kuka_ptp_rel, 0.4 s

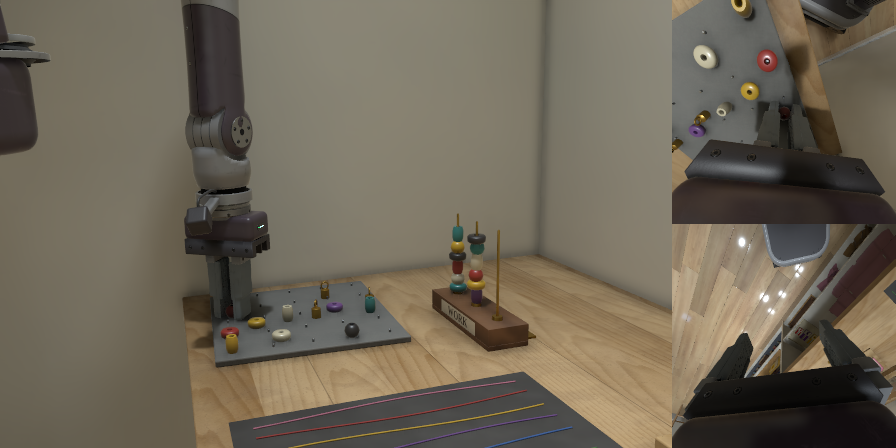R joints -13 8 33 120 0 19 13, 325 -126 221, 0 0 -100, 0 100 0, 94. L joints 83 35 60 85 6 0 11, 95 463 22, 0 -1 -100, -99 -17 0, 17. Torso joints 811. Base. Camera 590 -124 291, -49 85 -21, 87 49 -4

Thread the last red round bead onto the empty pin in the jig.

R: PTP_REL {A1 0.10, A2 0.00, A3 0.02, A4 0.01, A5 0.07, A6 -0.03, A7 -0.17}
L: PTP_REL {A1 -0.64, A2 -2.34, A3 -3.28, A4 5.15, A5 -1.10, A6 0.49, A7 1.24}
L: GRIP(13.5)
